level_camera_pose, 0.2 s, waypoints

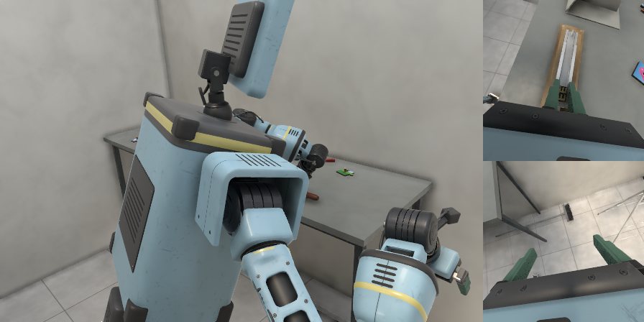R 369 529 641, 47 79 39, 64 0 -77, 110. L 152 656 1406, -47 73 49, 71 -1 70, 16. Base. Camera 701, -2 36 93, 100 6 0
R592632410547579539564500423110 L538664602453573549571499570016 B500500500

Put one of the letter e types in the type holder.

L538664602453573549571500570027
